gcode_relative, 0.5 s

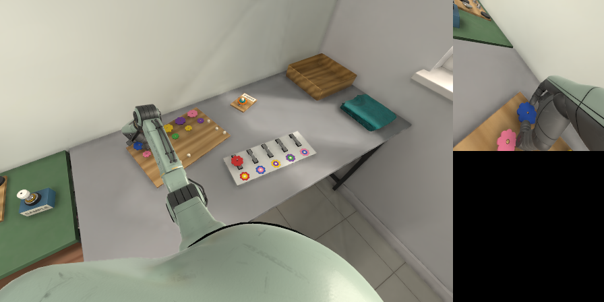R 446 614 18, 0 0 -100, 13 99 0, 25, tips 22 25 129, 22 86 131, 8 53 81, -13 49 73. Base. Head 24 54. Camera 97 30 740, 54 24 -81, 41 -91 0

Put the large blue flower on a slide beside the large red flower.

G91 G1 X13.2 Y-31.0 Z24.9 A0.1 B-0.1 C-0.5 S10.0
M100 (middle) 0.0 1.1 -4.3
M100 (ring) 0.0 1.9 -4.7
